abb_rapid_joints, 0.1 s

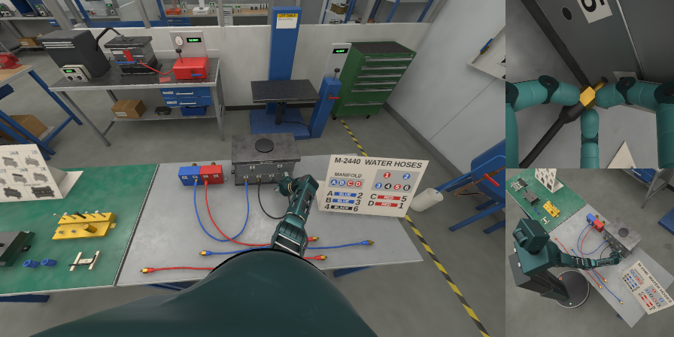R joints 15 31 57 37 -85 13, 656 -38 52, 71 13 -69, 54 -72 43, 18, tips 0 -19 136, 13 8 136, -15 9 136. Torso joints 780. Base. Camera 106 17 819, 61 14 -78, 22 -98 0
MoveAbsJ [14.9,30.7,56.5,36.7,-85.2,12.8], vmax, fine, tool0;
g_MoveTo 17.9;
Set_thumb [0.0,-19.3,136.1];
Set_index [13.0,7.5,135.8];
Set_middle [-15.0,8.7,136.0];
Set_torso [780.1];
Set_base [0.0,0.0,0.0];

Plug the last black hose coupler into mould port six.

MoveAbsJ [15.2,29.5,58.7,36.6,-86.2,13.5], vmax, fine, tool0;
g_MoveTo 2.8;
Set_thumb [0.0,-13.3,132.1];
Set_index [12.0,5.5,134.8];
Set_middle [-8.0,-0.3,129.0];
Set_base [-0.2,0.0,0.0];
